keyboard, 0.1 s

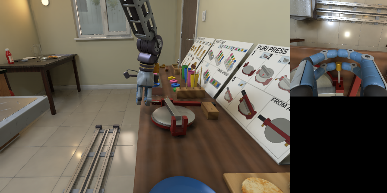R -21 297 660, -15 99 -1, -8 0 100, 0, tips 18 -9 130, 18 4 130, -18 14 130, -18 -14 130. Base. Camera 331, -1 37 93, 100 3 0

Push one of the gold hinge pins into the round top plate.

> d4 w1
